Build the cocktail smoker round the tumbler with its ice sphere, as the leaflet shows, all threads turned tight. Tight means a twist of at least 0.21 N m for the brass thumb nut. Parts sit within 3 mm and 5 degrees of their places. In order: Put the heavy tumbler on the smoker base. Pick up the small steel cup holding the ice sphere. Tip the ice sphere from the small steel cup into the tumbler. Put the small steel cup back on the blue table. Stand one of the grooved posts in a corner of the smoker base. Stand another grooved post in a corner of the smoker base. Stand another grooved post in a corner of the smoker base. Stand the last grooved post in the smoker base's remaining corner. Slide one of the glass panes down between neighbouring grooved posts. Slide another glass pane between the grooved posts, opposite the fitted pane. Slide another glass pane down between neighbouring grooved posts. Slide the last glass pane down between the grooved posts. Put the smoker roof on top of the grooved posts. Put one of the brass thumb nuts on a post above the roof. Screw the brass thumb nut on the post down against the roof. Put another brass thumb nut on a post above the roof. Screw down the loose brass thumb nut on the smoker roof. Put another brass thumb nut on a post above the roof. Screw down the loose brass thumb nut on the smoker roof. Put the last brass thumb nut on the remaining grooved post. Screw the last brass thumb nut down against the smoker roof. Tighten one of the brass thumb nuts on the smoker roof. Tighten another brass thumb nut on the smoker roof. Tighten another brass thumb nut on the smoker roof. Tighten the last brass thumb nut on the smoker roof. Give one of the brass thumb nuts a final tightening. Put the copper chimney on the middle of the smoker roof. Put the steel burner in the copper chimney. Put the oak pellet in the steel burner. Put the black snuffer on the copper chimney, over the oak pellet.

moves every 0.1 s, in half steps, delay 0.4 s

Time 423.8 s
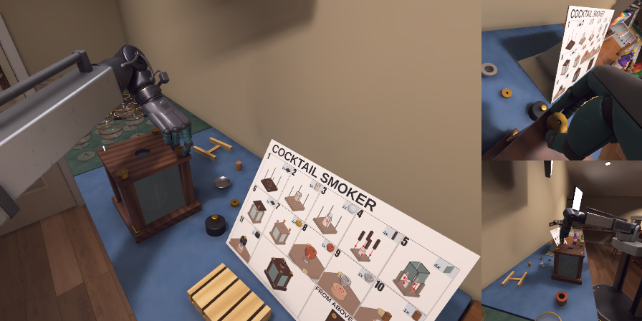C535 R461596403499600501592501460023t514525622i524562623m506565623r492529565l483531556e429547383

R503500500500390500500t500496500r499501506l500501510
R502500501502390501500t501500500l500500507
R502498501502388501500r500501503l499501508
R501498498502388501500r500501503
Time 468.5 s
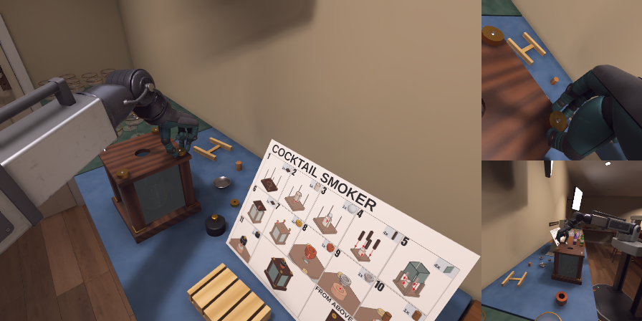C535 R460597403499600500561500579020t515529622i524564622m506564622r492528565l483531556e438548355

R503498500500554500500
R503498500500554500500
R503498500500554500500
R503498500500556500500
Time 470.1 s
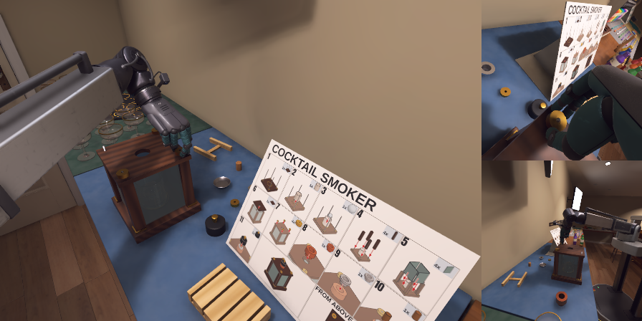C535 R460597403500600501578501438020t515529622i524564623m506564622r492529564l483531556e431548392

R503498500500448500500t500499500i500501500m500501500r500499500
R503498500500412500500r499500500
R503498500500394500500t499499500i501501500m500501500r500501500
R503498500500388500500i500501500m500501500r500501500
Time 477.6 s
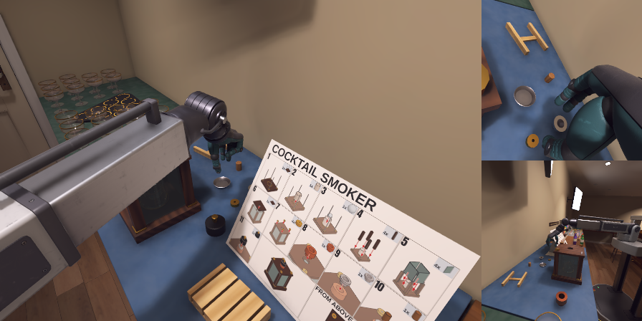C535 R490615407499600500530501596044t515518622i524577623m507577623r492531578l482532571e473564358

R501542498
R501518498
hold
hold
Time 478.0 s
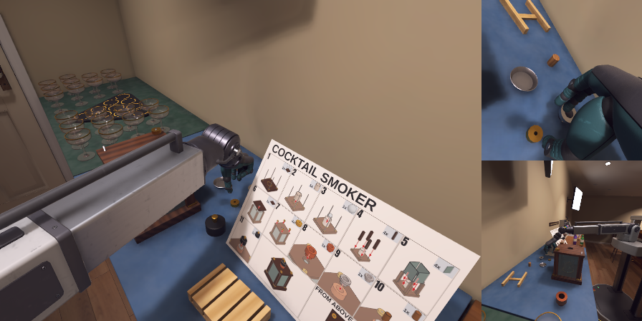C535 R493633408499600500530500595044t515518622i524577623m507577623r492531578l482532571e476579359

hold
R500516500
R501534498500502500500
R501546498
R501546498
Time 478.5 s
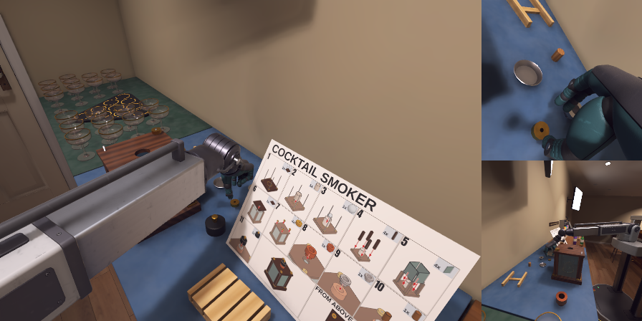C535 R493635408500600500530500595044t515518622i524577623m507577623r492531578l482532571e476581359

R501538498
R501528498
R501514498
hold
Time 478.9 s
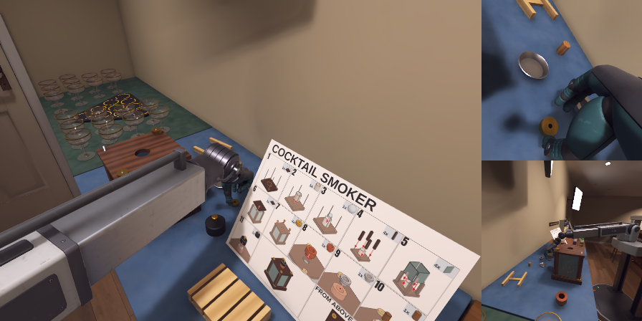C535 R493644408500600500531500595044t515518622i524577623m507577623r492531578l482532571e475588359

hold
hold
Rt500503500i500497500m500496500
Rt500505500i500495500m500494500
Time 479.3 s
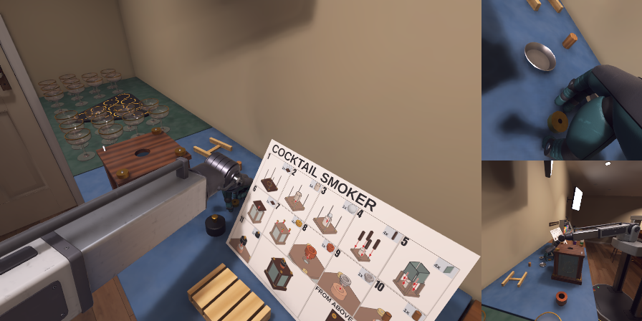C535 R493648407500600500531500595044t515518622i524577623m507577623r492531578l482532571e475592359

Rm500494500
Rt500504500i500496500m500494500
Rt500504500i500496500m500494500
Rt500504500m500494500
Rt500504500i500496500m500494500
Rt500504500i500496500m500494500
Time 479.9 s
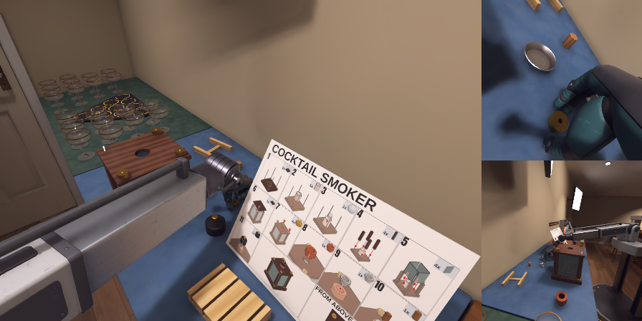C535 R493648407500600500531500595033t515523622i524572623m507570623r492531578l482532571e475592359

Rt500499500m500499499
Ri500496500
Ri500496500
Ri500496500
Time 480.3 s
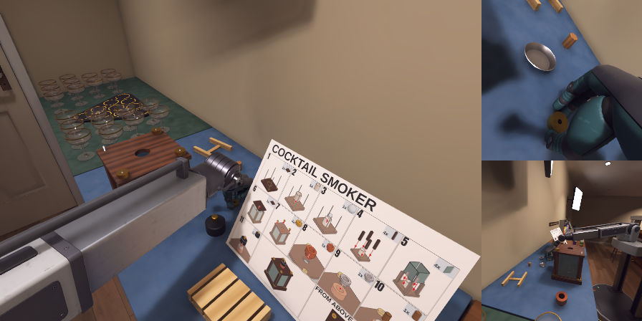C535 R493648407500600500531500595025t515526622i524567623m507565624r492531578l482532571e475592359

Rt500501500i500496500
Ri500496499
Rt500502500i500499500
Rt501512497i499496499m499495499r500500498l501500499
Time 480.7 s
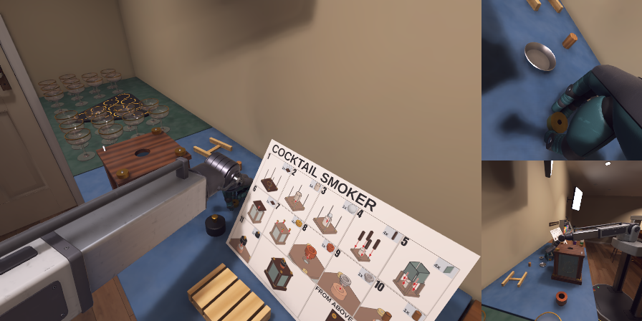C535 R493648407500600500531500595024t515525622i524563623m507565623r492531578l482532571e475592359

Rt502522493i498491498m499490497r500499496l501499497
Rt503528489i498486496m499487495l502499496
R502488501i498485496r500499496l502499496
R502466501t501519494i498488497m500490496r500499496l502500496
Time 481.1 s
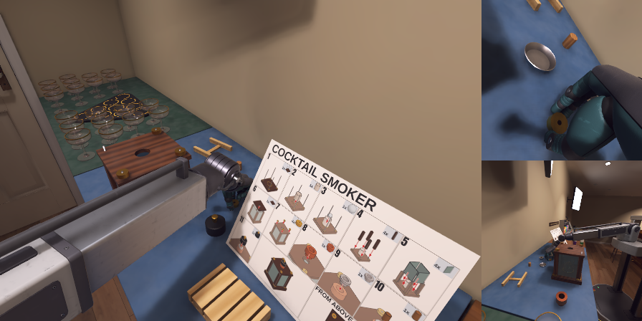C535 R493648407500600500531500595023t515526622i524562623m507565623r492531578l482532570e475592359

R501438498t501518494r500499496l501499496
R501414498i498490497r500499496l501499496
R501400498t503521493m499489496r500499496l501499496
R501394498t504524491i498489497m499488495r500499496
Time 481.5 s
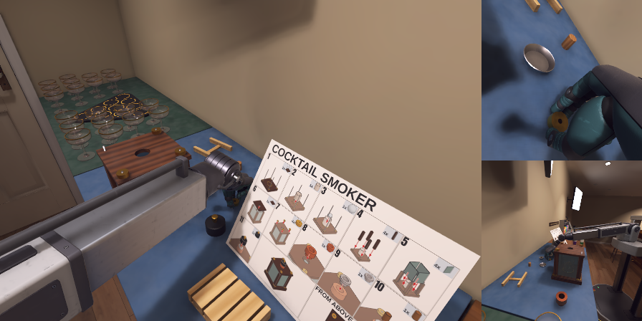C535 R493645408500600500531500595019t515528622i524561623m506564623r492530574l483531565e475589359

R498392499t505526490i498487496m499487494r500499496
R493388500500496500500t505527489m500486494r500499496l500501498
R477394500500492500500i497486496m500487494r500499496
R457404500500486500500
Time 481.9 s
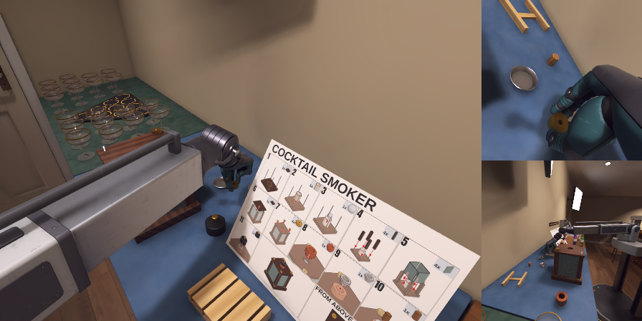C535 R493624408500600500531500595019t514527622i524560622m506563623r492529570l484530560e475571358

R437418500499476502500r499500497l500501499
R417434500499470502500
R405454503500466500500
R396468501500462500500
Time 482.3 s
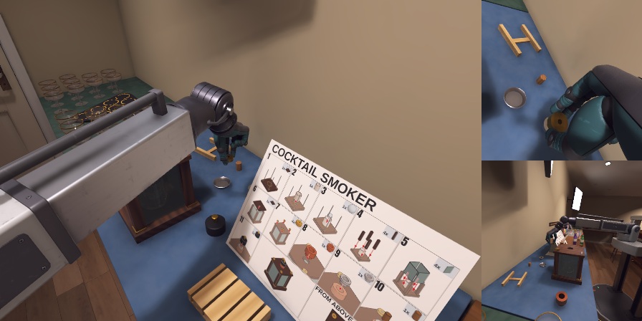C535 R488601408500600500526500597019t515528622i524560622m506563622r492528566l483530558e471552358

R393474502500462503500r500501498
R393476502500462503500
R395478503499462502500
R390478502499460502500
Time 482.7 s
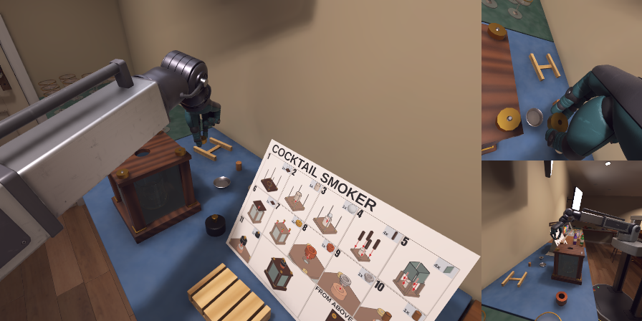C535 R468590408501600500501500600019t515527622i523560622m506563622r492528565l483531557e460542358

R393478502499460502500
R396478501499462502500
R395478503500462503500
R393478502500462503500
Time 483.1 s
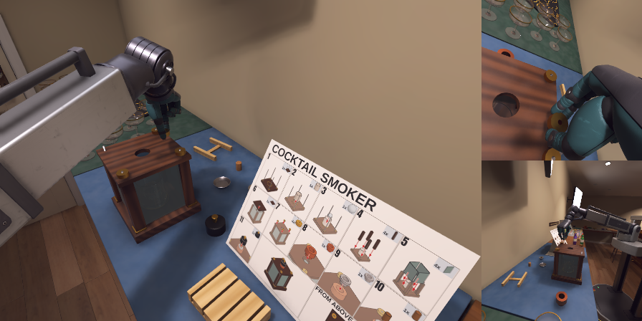C535 R444584408500600500472500596019t515527622i523560622m506563622r492529564l483531557e446538360

R402496501499464502500
R416526502499470502500
R443548502500480503500
R473554502500490503500
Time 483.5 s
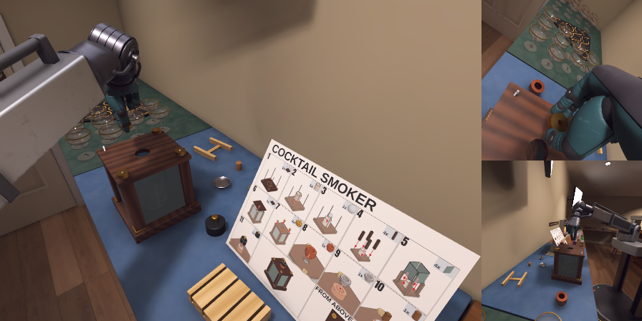C535 R420579409500600500446500584019t515527622i523560622m506563622r492529564l483531557e432533363

R494540501
R503518500500498500500
R503504500t503524491i498488497m500489496
Rt502520493i499491497m500492497
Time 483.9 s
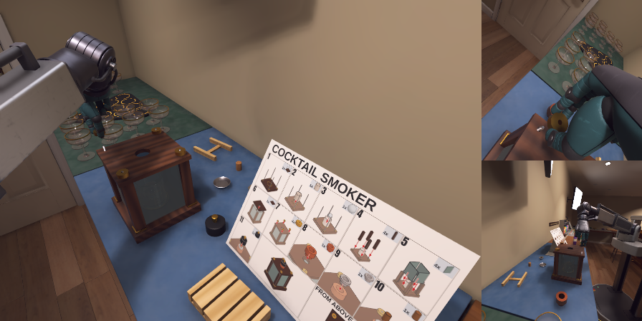C535 R406588409500600500433500575019t515527622i523560622m506563622r492529564l483531557e423541366

R503500500
R503502500m500491496
R503506502
R503510502
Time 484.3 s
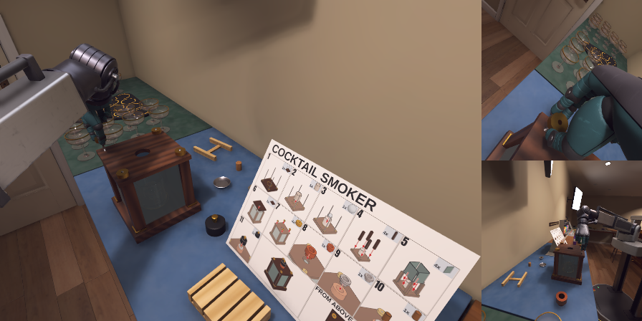C535 R406590409500600500433500574019t515527622i523560622m506563623r492529564l483531557e423543367

R500510503
R502508501
R502506501
R503506500
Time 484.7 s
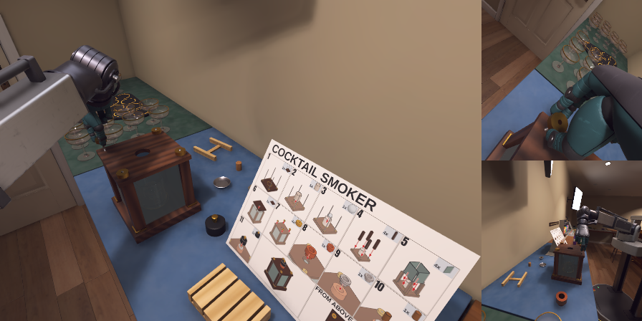C535 R406592410500600499433500574019t514527622i524560622m507563623r492529564l483531557e423544367

R503506500
R503500500t504522492i498489497m499489496
Rt504524491m499488495
hold
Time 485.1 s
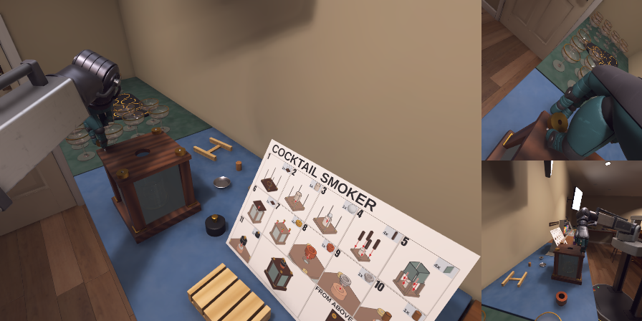C535 R406593410500600500433500574019t514527622i524560622m507563622r492529564l483531557e423545367

Rt504524491
hold
hold
R503492500t504522492i497489497m499489496
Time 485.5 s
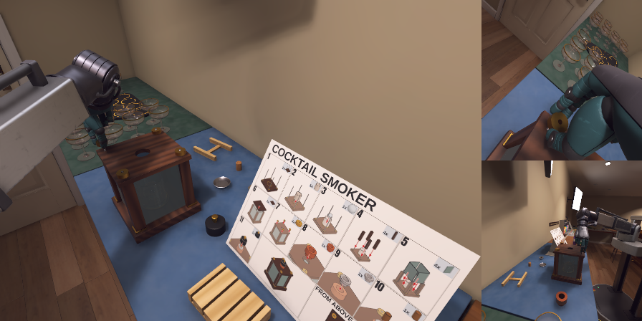C535 R406593410500600500433500574019t515528622i525560622m506563622r492529564l483531557e423545367

R503486500t504520493i497490497m499491496
R503488500
Ri498490497
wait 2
R503502500
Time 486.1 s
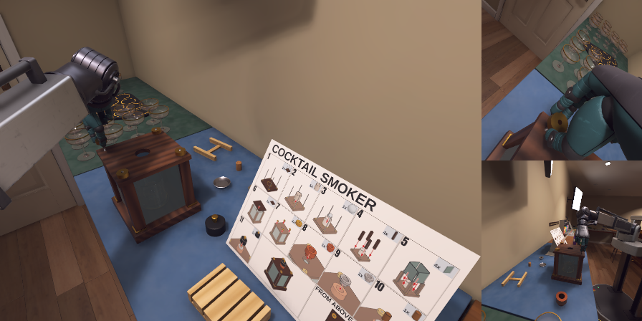C535 R406591410500600500433500574019t516527622i523560622m506563622r492529564l483531557e423544367

R504506501
R504508501
R502508501
R502508501t501520493
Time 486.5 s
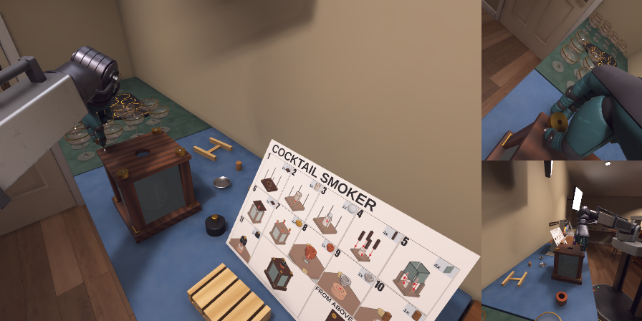C535 R406591410500600500433500574020t516527622i524561623m506563622r492529564l483531557e423544367

R503510500
R503498500t501522492i498488496m500491496
R503498500t502523491i498487496m500489496
hold
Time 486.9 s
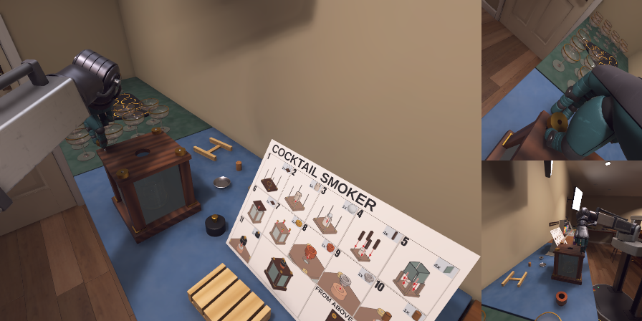C535 R406593410500600500433500574019t516527622i524561622m506563622r492529564l483531557e423545367

hold
hold
hold
R503492500t502520494i498488497m500489496
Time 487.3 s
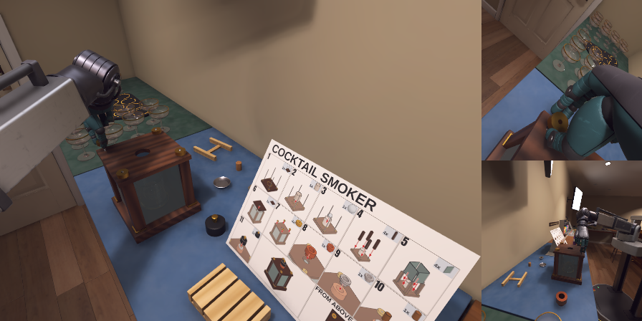C535 R406593410500600500433500574019t515528622i524561622m506563622r492529564l483531557e423545367

R503486500t501518494m500490496
R503488500
Rt502520493i498490497
hold
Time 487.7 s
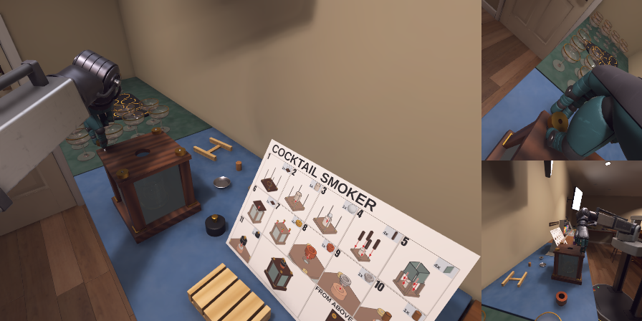C535 R406593410500600499433500574019t515528622i524561623m506564623r492529564l483531557e423545367

hold
R501500498
R501506496
R501508496
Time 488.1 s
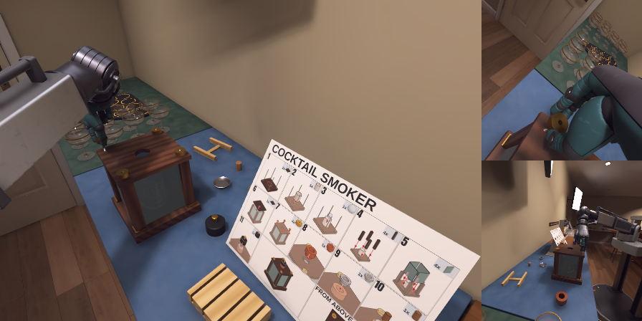C535 R406591410500600500433500574019t514527622i524560622m506563623r492529564l483531557e423544367

R501508498
R503506500
R503506500
R503508500t504521493
R503498500t505523492i497489497m500490496
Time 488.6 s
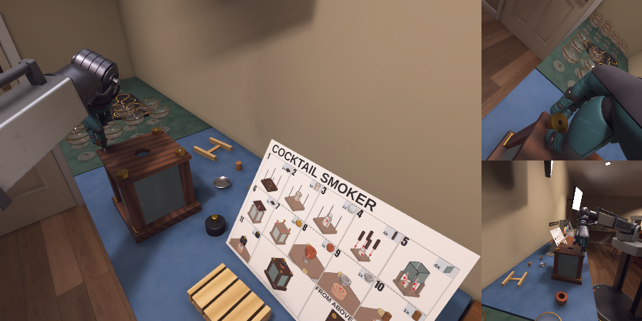C535 R406593409500600500433500574019t514527622i524560622m506563623r492529564l483531557e423545367

Rt505524491m500489496
hold
hold
R503500500
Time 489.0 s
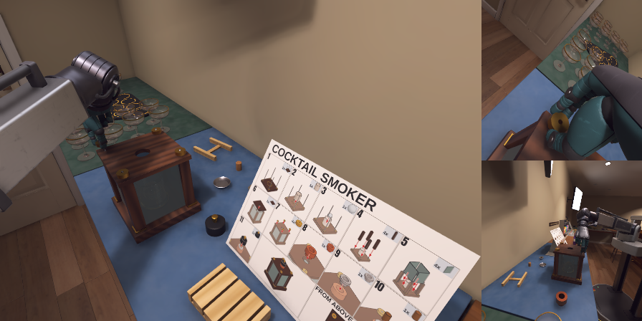C535 R406593409500600500433500574019t515527622i524560622m506563622r492529564l483531557e423545367

hold
R503498500
R503492500
R503486500
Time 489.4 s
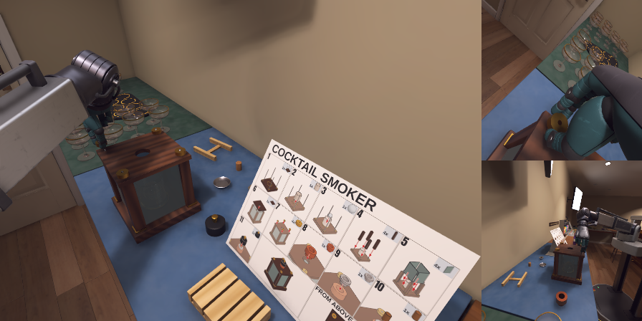C535 R406593409500600500433500574019t516527622i523560622m506562623r492529564l483531557e423545367

hold
Rt502525491
R503498500
hold
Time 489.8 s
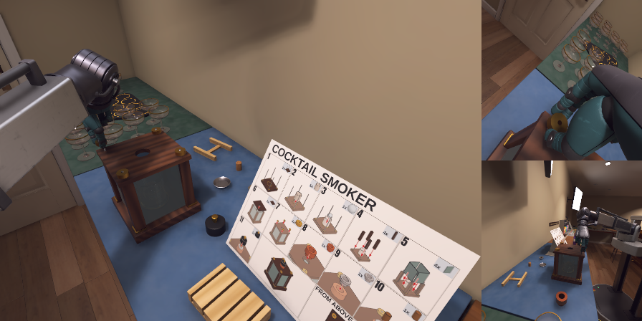C535 R406592409500600500433500574019t516527622i523560622m506562623r492529564l483531557e423544367

hold
hold
R503502500
R503506502
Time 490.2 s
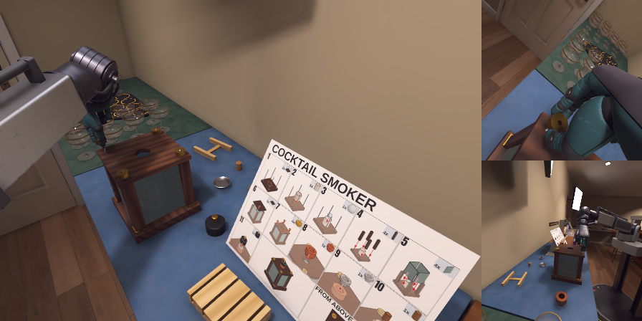C535 R406591409500600500433500574019t515527622i523560622m507563623r492529564l483531557e423544367

R505508504
R506508502
R504506501
R503506500
R503506500
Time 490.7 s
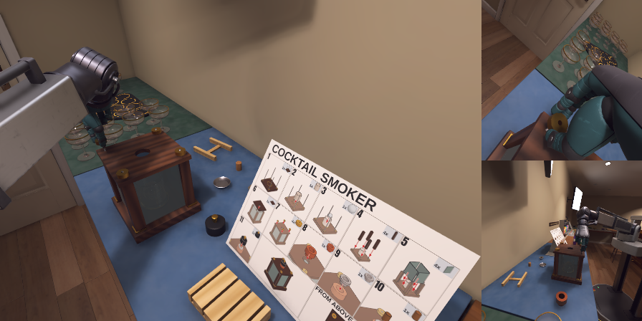C535 R406592410500600499433500574019t515527622i523560622m507563623r492529564l483531557e423545367

R503498500t503528489i499488496m499488494
hold
Rt503527489
hold
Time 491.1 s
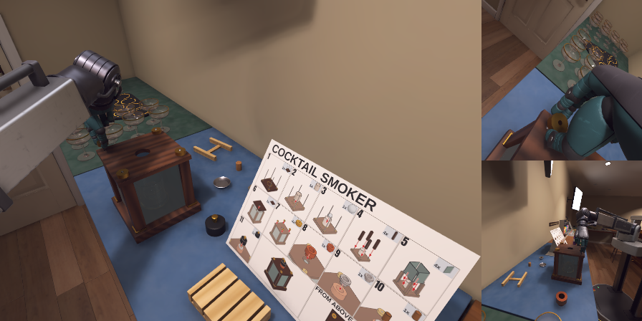C535 R406594410500600500433500574019t515527622i523560622m507563623r492529564l483531557e423546367

R502500501
hold
R502498501t503522492i497489497m500489495r500500498l501500500
R502492501
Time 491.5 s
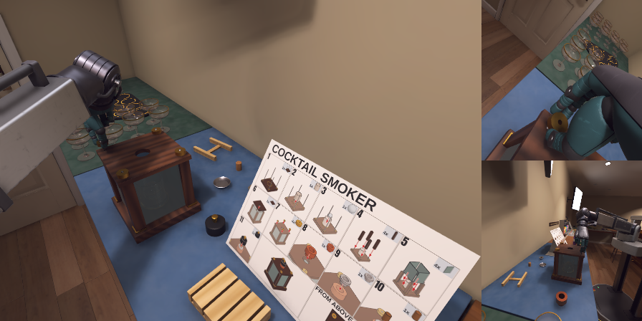C535 R407593410500600500433500574019t515528622i524560622m506563622r492529564l483531557e423545367

R503486500t503520493i497490497m500490496
hold
Rt502520493
R503498500
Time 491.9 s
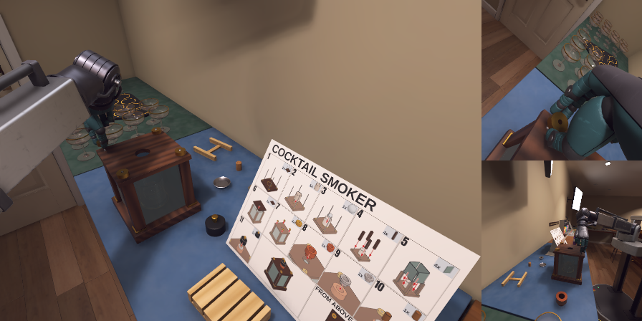C535 R406593410500600499433500574019t515528622i524561622m506563622r492528564l483531556e423545367

hold
hold
hold
R501502498
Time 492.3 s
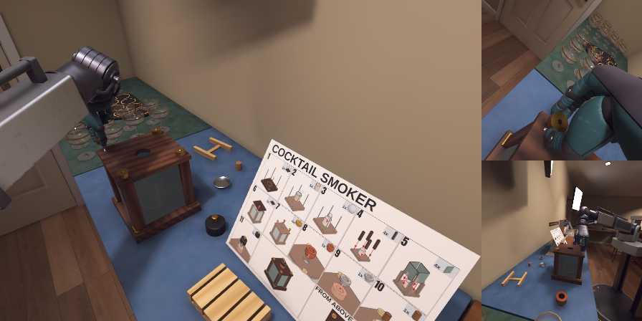C535 R406591410500600500433500574020t515527622i523561622m507563623r492528564l483531556e423544367

R502506497
R504508495
R504508498
R503506500
R503506500
R503506500
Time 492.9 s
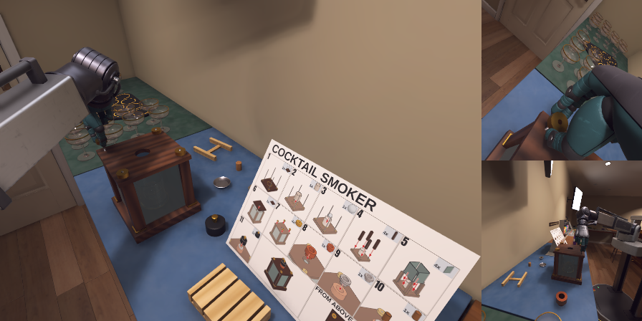C535 R406592409500600499433500574020t515527622i523561622m507563623r492528564l483531556e423545367

R503508500
R503510500
R503512500
R501508498
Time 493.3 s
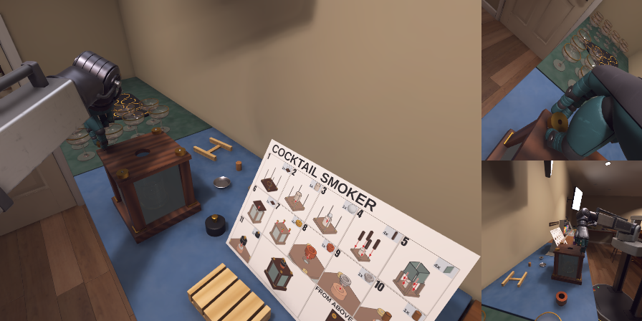C535 R407594409500600500433500574020t515527622i523561622m507563623r492528564l483531556e423546367

hold
R503498500t502523492i499488497m499488495
hold
hold
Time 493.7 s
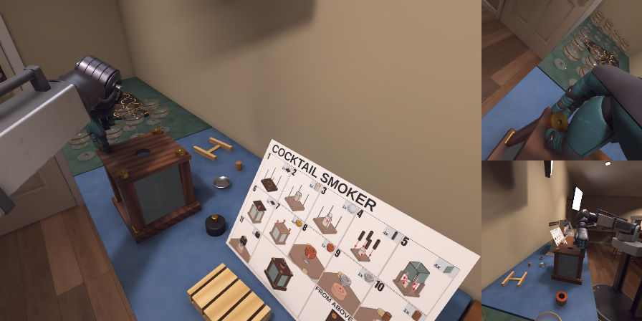C535 R407596409500600500433500574020t515528622i523561622m507563623r492528564l483531556e423548367

Rt502523491
Rt502524491
hold
R501500498500508500500t502520493i498491497m500490495
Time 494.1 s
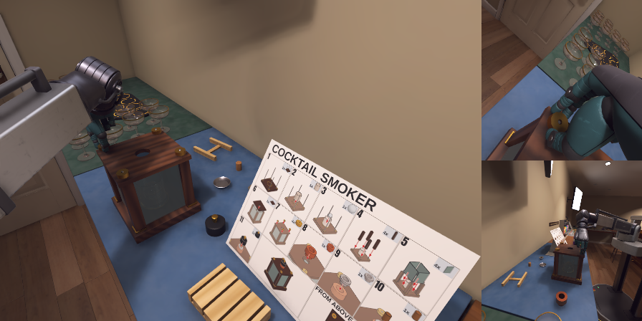C535 R407596409500600500433500574019t515527622i524560622m506563622r492528564l483531556e423548367

R503500500500528500500
R502500501500552500500t503521493
R502500501500582500500t504523491i497489497m500488495
R503500502500602500500t504521493i498491497m500489496
